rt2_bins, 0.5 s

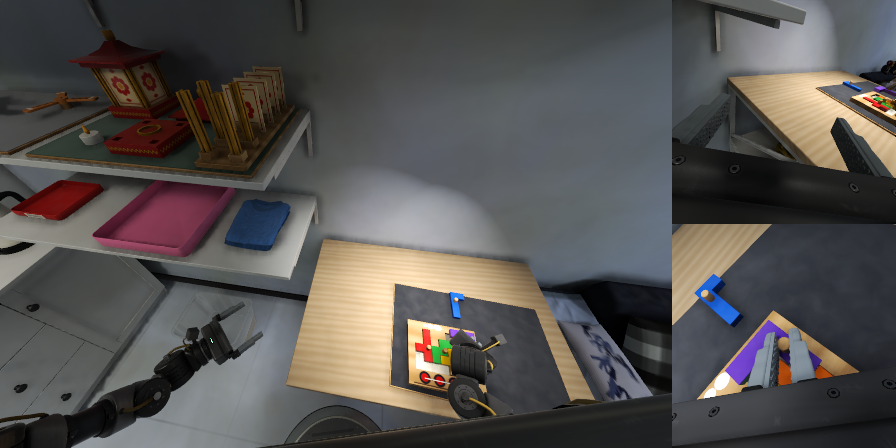R 325 -472 88, 38 -60 -70, -84 -54 0, 13. L 440 232 159, 58 -81 -7, -82 -58 -3, 110. Base. Camera 130 -8 882, 69 -7 -72, -10 -100 0

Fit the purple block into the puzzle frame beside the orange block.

0 128 130 117 128 128 128 238 128 128 128 128 128 128 0 128 128 128
